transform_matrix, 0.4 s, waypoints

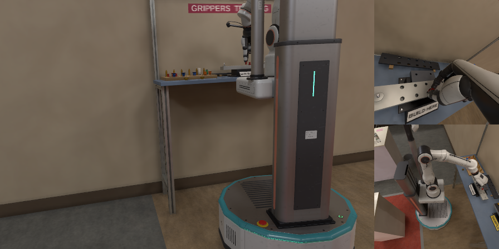R 545 11 962, 1 1 -100, 86 -51 1, 0, tips 31 53 178, 31 80 176, 8 57 91, -14 53 83, -30 53 78. Base. Camera -1203 552 934, 97 -7 -21, -9 -100 -5
matrix: 0.507 0.862 0.011 0.545 0.862 -0.507 0.007 0.011 0.012 0.006 -1.000 0.962; gripper: 0.000; thumb: 0.031 0.053 0.178; index: 0.031 0.080 0.176; middle: 0.008 0.057 0.091; ring: -0.014 0.053 0.083; little: -0.030 0.053 0.078
base: 0.000 0.000 0.000

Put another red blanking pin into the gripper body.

matrix: 0.507 0.862 0.010 0.545 0.862 -0.507 0.011 0.012 0.015 0.003 -1.000 0.951; thumb: 0.033 0.077 0.169; index: 0.029 0.062 0.169; ring: -0.014 0.053 0.084; little: -0.029 0.053 0.078
